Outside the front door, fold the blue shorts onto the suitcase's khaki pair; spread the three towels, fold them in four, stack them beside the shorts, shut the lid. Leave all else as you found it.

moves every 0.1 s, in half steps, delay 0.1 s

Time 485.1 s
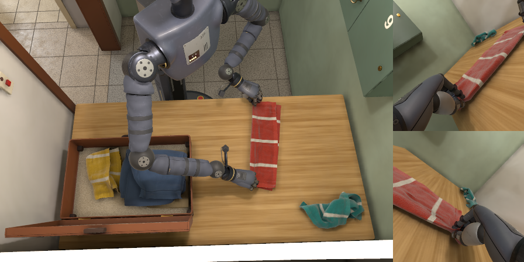C570 R560843316534594495592466484000t517539625i523554627m502554626r487551622l471554610e449772322 L569842412536591481419541542000t515461625i523446627m503446625r487448622l471446610e572790500

R494498501t499483500i498515498m501512499r501509499l501507499 L494500506t499518500i498485498m501487500r501491500l501493499
R495496504t499491500i499510500m501505500r501505499l502504499 L493498503t500509500i499493499m500494500r500495500l502495499
R492498504t500498500i500502500 L493498503t500502500i499498500m500499500l501496499e504500498
R492498502t500502500m500499500 L493498503t500498500i500502500
R493500503i501498500 L496498502i500502500
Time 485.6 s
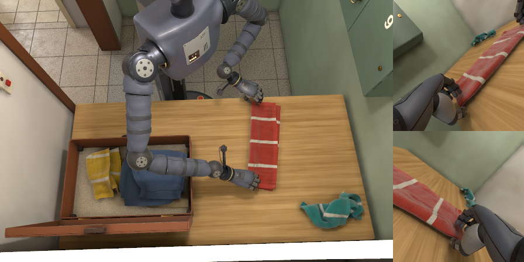C570 R558842316534594495593466484032t515523624i520571625m504569625r488568621l473569610e447772322 L567842413536591481419540542031t515477624i521430625m504431625r488432622l473430609e572790500

R496498502 L493498503
R497498501i500499500
hold
hold
hold
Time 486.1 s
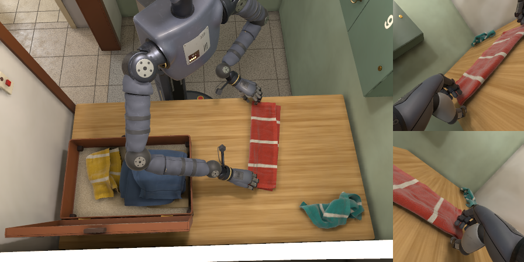C570 R557842317534594495593466484028t515525624i521568625m504569625r488568621l473570610e445771322 L566842414536591481419541542028t515475624i521432625m504431625r488432622l472429609e572791500

R499494502499500502500 L499494502
R496486502499500504500 L496486502502500504500
R494476501500500507500 L496476502503500507500
R495470504502502508500 L497470501503500507500
R496468509504506508500 L502468497504506508500
R500470514506510506500e502480489 L511470491503514509500
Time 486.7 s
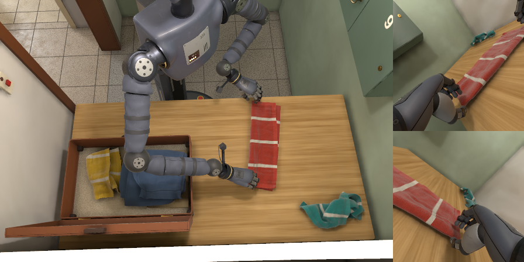C570 R556837317530595495594470484028t515525624i521568625m504568625r488568621l473570610e445767319 L565837414533593483418537543028t515475624i521432625m504431625r488432622l472429609e573790501

R504472519506518506500 L522472481502522511500
R508472524508524506500 L531472475501528513500
R510472528509526504500 L536472471501532513500
R510470528509526504500 L537472470499532512500
R509472530509526504500 L537472470500532510500e557434505
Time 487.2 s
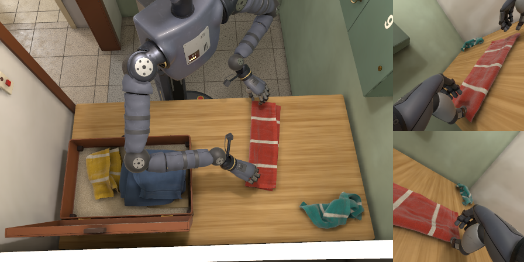C570 R557829323524597497591476466028t515525624i521568625m504568625r488568621l473570610e446767319 L571829409519596480426527561028t515475624i521432625m504431625r488431622l472429609e585779503

R508474527508526503500 L536472471502532511500
R507478522508520503500 L530478477500526510500
R504484515505514503500 L521484483500518507500
R502490508 L511490491499510504500
R499498504500502500500
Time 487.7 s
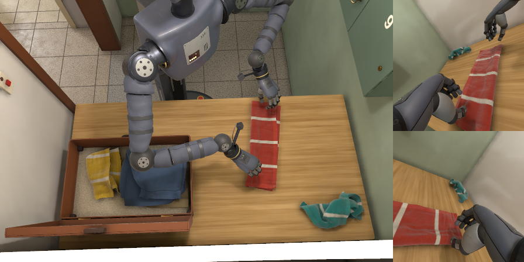C570 R558823329521598499583482446028t515525624i521568625m504568625r488568621l473570610e450770321 L579823402505597478441521578028t515475624i521432625m504431625r488431622l472429609e596765504

hold
R500500500
R502500501t500495500i500505500m500505500r500505500l500506500 Lt500505500i500495500m500495500r500494500l500495500
R502502508503506499500t500487500i500513500m500513500r500514500l500512500 L504502491502506501500t500514500i500486500m500487500r500487500l501490500
R502502518504514501500t500482500i500518500m500518500r500518500l500518499 L509502480502514504500t500518500i500482500m500483500r500483500l500483500
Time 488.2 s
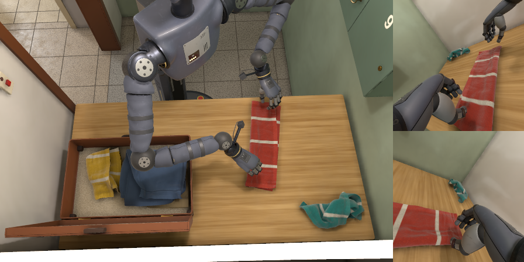C570 R559823330521598499582482445033t515523624i521571625m504571625r488571621l473573610e451771321 L579823401503597477443520579033t515477624i521429625m504429625r487428622l472426609e596763505

R503504531506520499500 L518502466504524505500i500487500m500487500r500487500
R504504541508526498500m500507500 L525502459504530505500
R503504543508530498500l500501500 L526502455504532508500
R503504543508530498500e530532527 L524502454503534509500
R504506544509530497500e530530530 L524500454504534508500
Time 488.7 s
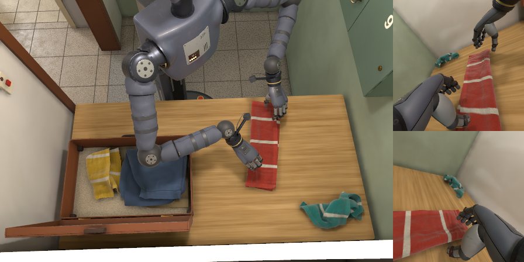C570 R559824339522598501567486427065t515507624i521587625m504587625r488587621l473589609e455778327 L584824391493598482463515592065t515493624i521414625m504414625r487413622l472411609e601760499

R504506544509530497500 L524500454504532508500
R503506543508530498500l500501500 L522502452504532508500
R504508541508528498500 L521506454504532508500
R506512541508528498500 L516510455504534508500
R509518540508526498500 L510516453506534506500e519478421
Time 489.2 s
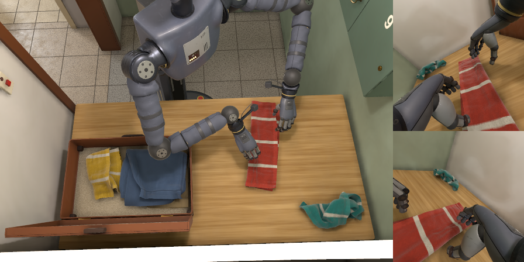C570 R560826351525597503544491411065t515507624i521587625m504587625r488587621l472590609e463787336 L590825379481598490492509599065t515493624i521414625m504414625r487413622l472411609e609753484

R510524538506524499500 L501524452507532504500e508500421
R513528535506524499500 L494530452507532504500e495522425
R515530534506524499500 L488534453507534504500
R515532534506522499500 L487534455505534503500
R511526527504518498500e525512534 L487528462503528502500
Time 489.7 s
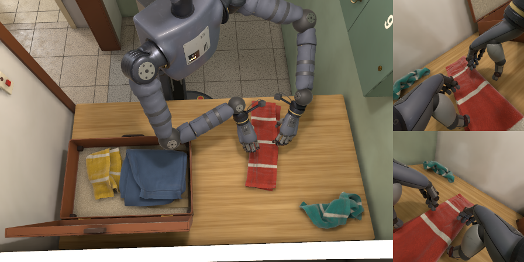C570 R564833361527596503522497403065t515507624i521587625m504587625r488587621l472590609e471794349 L590833366476597503523503597065t515493624i521414625m504414625r487413622l472411609e610755463

R508518517503514499500 L489520473503518502500
R503508509 L495510487502510501500
hold
R500500500
hold
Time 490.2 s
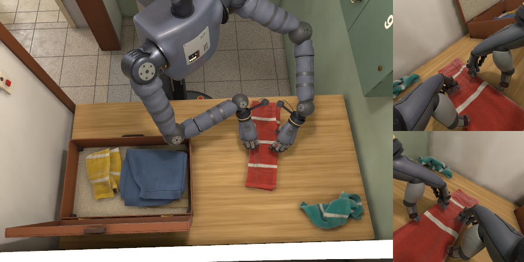C570 R565836364527596502514498401065t515507624i521587625m504587625r488587621l473590609e475796354 L588836362475596507535502594065t515493624i521414625m504414625r487413622l472411609e606760453

hold
hold
hold
R501500498
hold
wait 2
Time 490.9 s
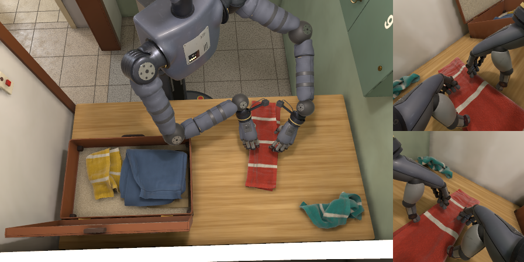C570 R566836364527596502514498401065t515507624i521587625m504587625r488587621l473590609e475796354 L588836362475597507534502594065t515493624i521414625m504414625r487413622l472411609e606760453

R500506500499502497500 L500506500500498500500
R500512500498504496500 L502512501499496502500
R499518502498508496500 L502518501498496503500
R502522501496508495500 L502522501498494506500
R502524501495506497500 L500522500498494506500
R502522501497506498500 L500520500
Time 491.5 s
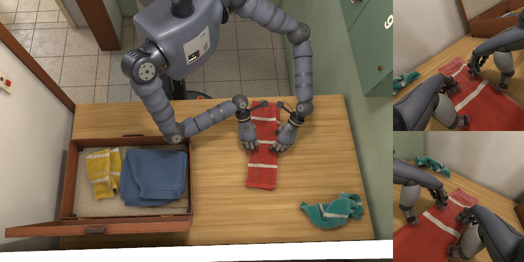C570 R566840364530595499509496401065t515507624i521587625m504587625r488587621l473590609e475797357 L588840362472596505531504595065t515493624i521414625m504414625r487413622l472411609e605763453

R502518501 L500516500
R500514500 L500514500
R500510500 L500510500
R500508500 L500508500
hold
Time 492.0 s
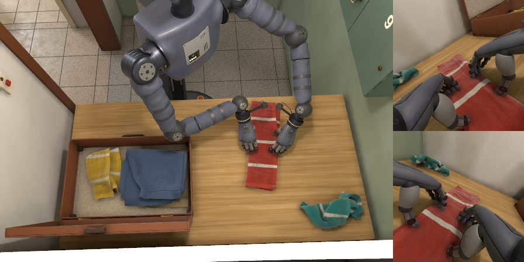C570 R566844364531595497506494400065t515507624i521587625m504587625r488587621l473590609e475798359 L588844362471596505530505595065t515493624i521414625m504414625r487413622l472411609e603766453

Rt499500501
Lt500500501m500499500
hold
Rt499503500i500495500m500496500r500495500l500497500 Lt500494500i500505500m500504500r500504500l500505500
Rm500495500l500496500 Lt500496500i500506500m500505500r500505500l500506500
R498504499i500495500m500495500r500495500l500496500 Lm500505500l500505500
